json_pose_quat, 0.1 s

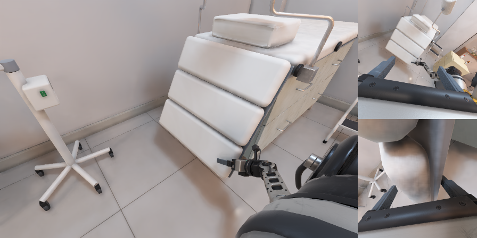R 354 -567 342, 82 -6 -57, -34 -85 -40, 110. L 384 108 1023, 17 -92 -37, -91 -28 29, 110. Camera 107 -54 1008, 61 -49 -62, -63 -78 0
{"right": {"position": [0.354, -0.567, 0.342], "rotation": [0.098, -0.850, 0.253, -0.452], "gripper": 0.110}, "left": {"position": [0.384, 0.108, 1.023], "rotation": [0.425, 0.710, -0.422, 0.369], "gripper": 0.110}}

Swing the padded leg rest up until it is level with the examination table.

{"right": {"position": [0.358, -0.567, 0.338], "rotation": [0.097, -0.850, 0.253, -0.451]}}
